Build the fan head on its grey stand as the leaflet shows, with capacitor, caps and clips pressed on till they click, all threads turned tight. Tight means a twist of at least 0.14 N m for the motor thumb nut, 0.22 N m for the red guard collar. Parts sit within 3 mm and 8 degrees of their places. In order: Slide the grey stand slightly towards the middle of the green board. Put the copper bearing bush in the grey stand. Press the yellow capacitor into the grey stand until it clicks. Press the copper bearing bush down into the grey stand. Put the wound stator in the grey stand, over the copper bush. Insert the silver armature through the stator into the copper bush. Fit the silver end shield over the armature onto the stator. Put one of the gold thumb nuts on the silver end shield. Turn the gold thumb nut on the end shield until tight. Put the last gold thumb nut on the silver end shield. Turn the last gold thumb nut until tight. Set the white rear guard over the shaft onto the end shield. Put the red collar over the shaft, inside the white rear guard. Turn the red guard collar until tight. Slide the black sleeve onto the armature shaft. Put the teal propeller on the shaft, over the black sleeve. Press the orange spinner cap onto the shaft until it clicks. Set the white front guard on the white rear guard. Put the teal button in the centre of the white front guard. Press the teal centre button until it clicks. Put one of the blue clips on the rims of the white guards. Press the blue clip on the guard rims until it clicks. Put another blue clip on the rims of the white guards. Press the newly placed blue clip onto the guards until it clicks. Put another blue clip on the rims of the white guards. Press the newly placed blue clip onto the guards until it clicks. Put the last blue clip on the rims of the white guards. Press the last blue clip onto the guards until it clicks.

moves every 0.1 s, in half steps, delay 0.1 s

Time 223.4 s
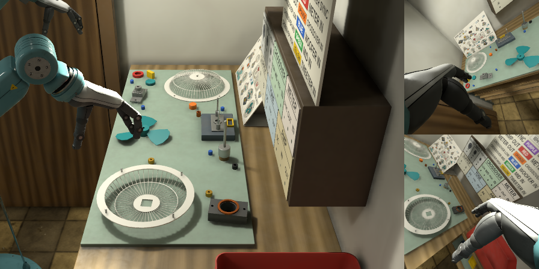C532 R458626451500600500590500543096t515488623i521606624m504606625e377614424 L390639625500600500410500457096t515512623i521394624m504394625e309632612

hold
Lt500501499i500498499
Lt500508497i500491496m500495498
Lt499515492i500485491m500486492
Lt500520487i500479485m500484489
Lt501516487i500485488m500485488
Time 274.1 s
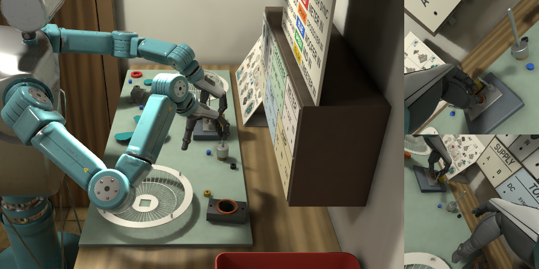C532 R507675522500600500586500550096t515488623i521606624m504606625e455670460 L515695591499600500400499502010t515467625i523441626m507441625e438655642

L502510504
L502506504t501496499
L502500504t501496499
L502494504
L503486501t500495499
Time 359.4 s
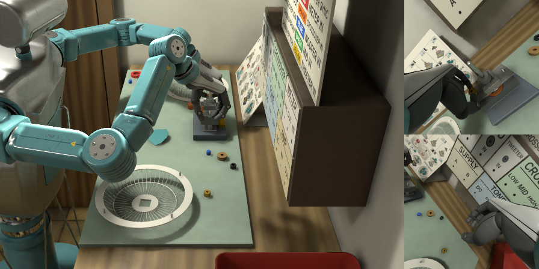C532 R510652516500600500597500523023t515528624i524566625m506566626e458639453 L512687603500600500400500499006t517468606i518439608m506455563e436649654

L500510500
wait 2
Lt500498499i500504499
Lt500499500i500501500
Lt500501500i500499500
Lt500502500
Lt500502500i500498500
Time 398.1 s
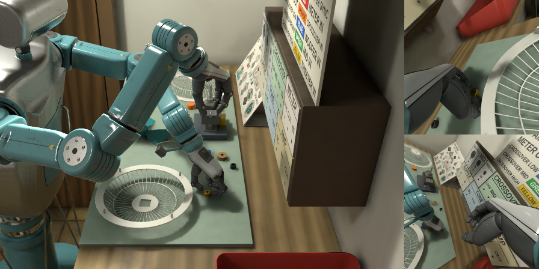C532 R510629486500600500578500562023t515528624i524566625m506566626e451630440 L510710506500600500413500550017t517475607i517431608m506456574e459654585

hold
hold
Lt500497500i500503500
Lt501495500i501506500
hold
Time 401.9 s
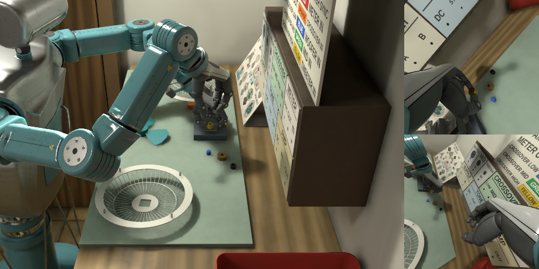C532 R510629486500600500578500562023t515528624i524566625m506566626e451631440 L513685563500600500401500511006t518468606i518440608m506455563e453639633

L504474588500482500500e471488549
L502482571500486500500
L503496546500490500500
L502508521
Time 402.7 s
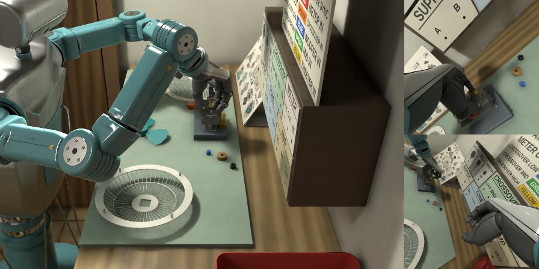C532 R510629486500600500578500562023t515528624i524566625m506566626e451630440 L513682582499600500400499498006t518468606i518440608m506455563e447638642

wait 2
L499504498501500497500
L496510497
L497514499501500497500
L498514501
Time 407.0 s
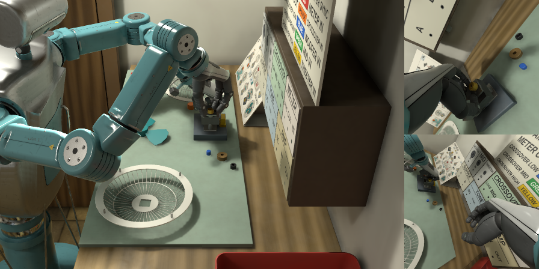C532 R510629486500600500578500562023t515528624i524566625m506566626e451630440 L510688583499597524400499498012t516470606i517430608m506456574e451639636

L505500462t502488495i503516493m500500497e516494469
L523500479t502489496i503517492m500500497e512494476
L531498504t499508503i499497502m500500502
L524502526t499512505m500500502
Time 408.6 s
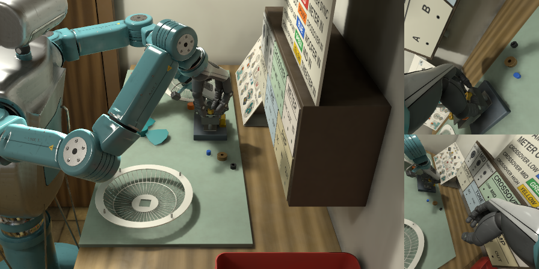C532 R510629486500600500578500562023t515528624i524566625m506566626e451631440 L514688579499597524400499499012t517473606i517435607m506456574e454638631

L511500539i500499500
L507500548
L501504547502498499500t495497499
L490504525t494496498
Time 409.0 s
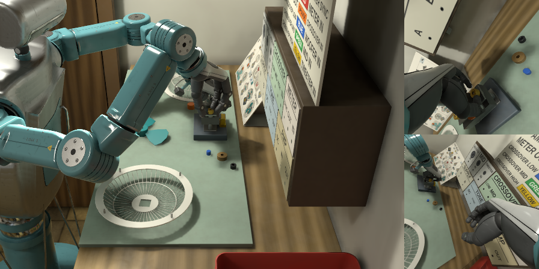C532 R510629486500600500578500562023t515528624i524566625m506566626e451631440 L515688586499597524400499499013t519474607i518434607m506456574e451638636

L482502500
L487500500
Li500502500
Lt498501501
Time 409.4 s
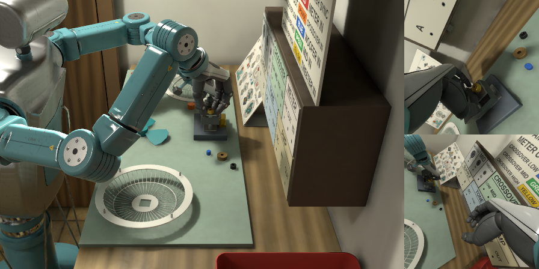C532 R511629486500600500578500562023t515528624i524566625m506566626e451631440 L513688586499597524400499499012t517470606i517431609m506456574e451639637

Li500504499
L493500504i500505499
L485500505t499502501i501506498
L480502497
L481502480t499502501i502509497
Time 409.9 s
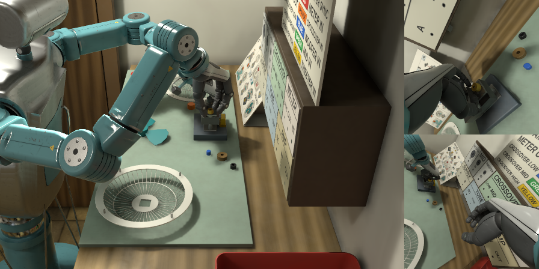C532 R511629486500600500578500562023t515528624i524566625m506566626e451631440 L512688586499597524400500499014t517471607i516427610m506456574e450638638

L482504464t499502500i502512496m500500501e511494478
L488500454t501501500i501507498
L504500460t501500500i501505498
L522500477t501499500i501507497m500500499
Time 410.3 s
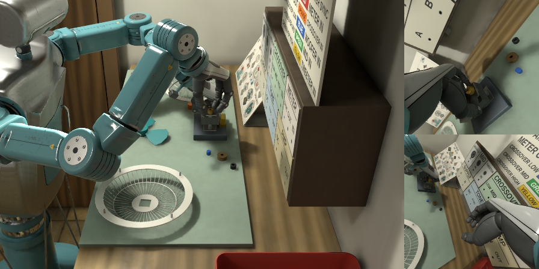C532 R511629486500600500578500562023t515528624i524566625m506566626e451630440 L511689579499597524400499499013t517473607i517434608m506456575e453638632

L531500504i500502499
L524502526i500498501
L511500539
L507500548
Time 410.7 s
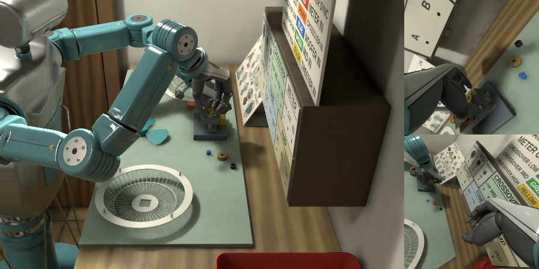C532 R510629486500600500578500562023t515528624i524566625m506566626e451630440 L515688581499597524400499500013t522474607i518435608m506456574e453638633

L497504547t494498499
L479504529t493496497
L469502496t497498498
L473500478i500501499
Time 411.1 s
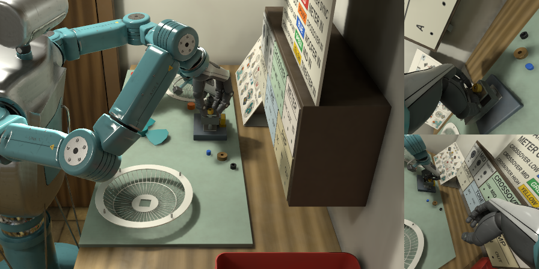C532 R511629486500600500578500562023t515528624i524566625m506566626e451630440 L513688586499597525400500499014t517471606i517429610m506456574e450639638

L481502463i500506498e513494478
L492500457t501501501e518492469
L505500462
L526500480i501506498
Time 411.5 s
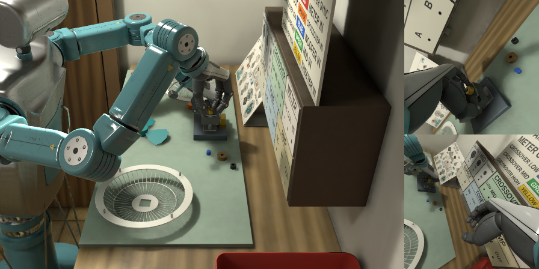C532 R511629486500600500578500562023t515528624i524566625m506566626e451631440 L511689579499597524400499499012t517472606i517433608m506456574e453638632

L534500505t501500500i501502499
L524500526
L511500539i500499500
L507500548
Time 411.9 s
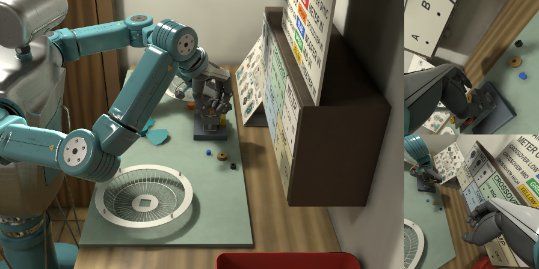C532 R510629486500600500578500562023t515528624i524566625m506566626e451631440 L515688581499597524400499500014t523474607i518434607m506456574e453638632

L495502547t494498499
L478506536t491496498
L469504500t495497498
L473502478t497499500m500500501e504494494
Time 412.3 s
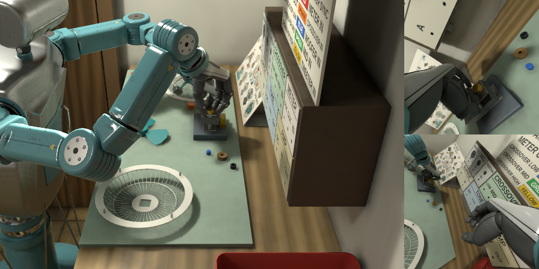C532 R511630486500600500578500562023t515528624i524566625m506566626e451631440 L512688586499597524400500499014t517471606i517428609m506456574e450639638

L481502463i501506498
L492500457t501501501
L507500461
L526500480i501506498
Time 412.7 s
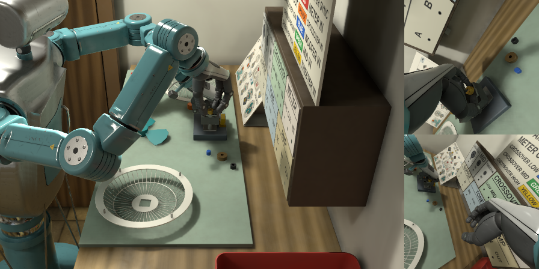C532 R511629486500600500578500562023t515528624i524566625m506566626e451631440 L511689578499597524400499499012t517472606i518433608m506456575e453638632

L534498505i500502500
L523500527
L511500539
L507502548i500499500
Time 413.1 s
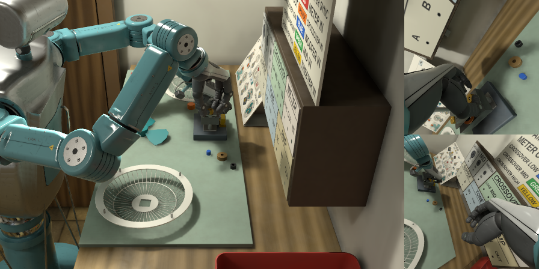C532 R510629485500600500578500562023t515528624i524566625m506566626e451631440 L515688580499597524400499500014t522474607i518434608m506456575e453638632

L496504549
L478506536t493496498e481496532
L468504498t496497498e491492513
L472502476i500501500m500501499
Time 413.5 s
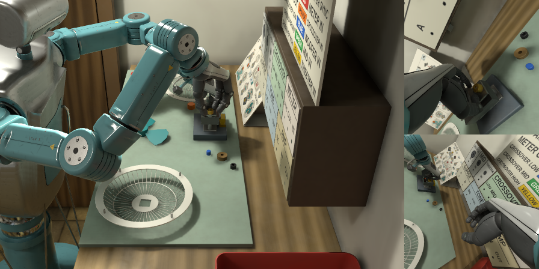C532 R511629486500600500578500562023t515528624i524566625m506566626e451630440 L512688586499597524400500499014t518471606i517428609m506455575e450638638

L481502463i501506498
L493500459t500501501i500504499
L502500463t501501500
L513500482t502501500i501506498
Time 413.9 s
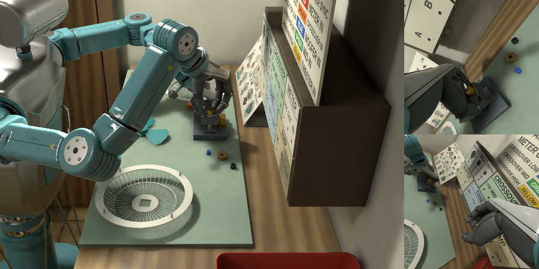C532 R511629486500600500578500562023t515528624i524566625m506566626e451631440 L510689579499597524400499499012t516472606i517433608m506457574e453638633

L519500497
L513500503i500501500
Li500499500
hold
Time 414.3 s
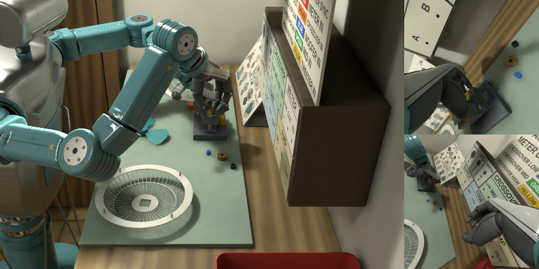C532 R510629486500600500578500562023t515528624i524566625m506566626e451630440 L513688578499597524400499499012t518472606i518435607m506457574e454638631

L500500500i500499500
L504500500
L513500498
L514500506
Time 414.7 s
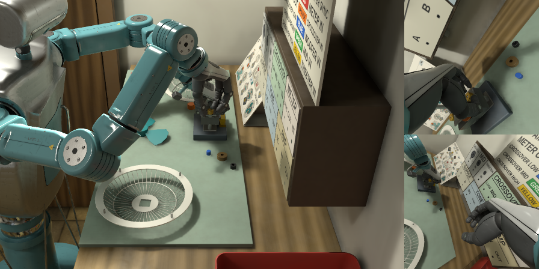C532 R510629486500600500578500562023t515528624i524566625m506566626e451630440 L514688578499597524400499499012t518472606i518434607m506457574e454638631

L512502523
L508500538
L507502548
L495504547
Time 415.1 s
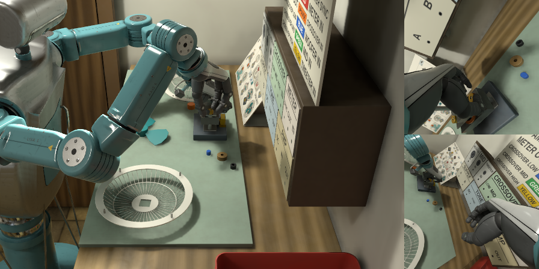C532 R510629485500600501579500562023t515528624i524566625m506566626e451630440 L515688582499597524400499500014t526475606i518434607m506457574e452639634

L477506539t490497500e480496535
L471506508t492496499e490494516
L476502479t497499500
L486500464t499500500
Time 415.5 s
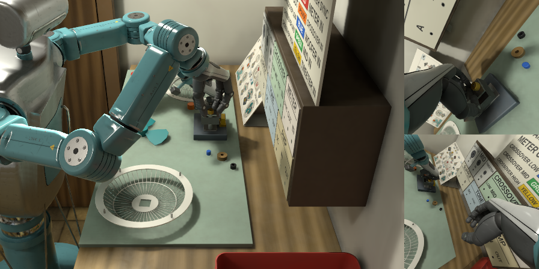C532 R510629486500600500578500562023t515528624i524566625m506566626e451631440 L511688585499597525400499499012t516472606i517433608m506456574e451638637

L493500456t501500500
L503500458i501504499
L522500477i501506498
L530500505i500502499
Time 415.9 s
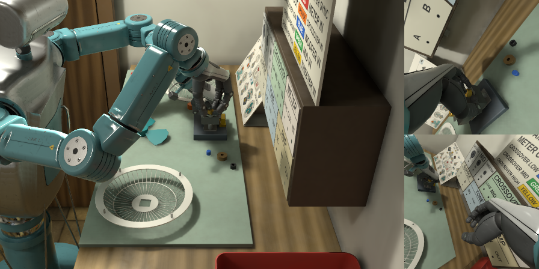C532 R510629486500600500578500562023t515528624i524566625m506566626e451630440 L512688578499597525400499499011t517472606i518434608m506457574e454638631

L523500527
L511500539
L506500546t499500500
L499502546t496498500
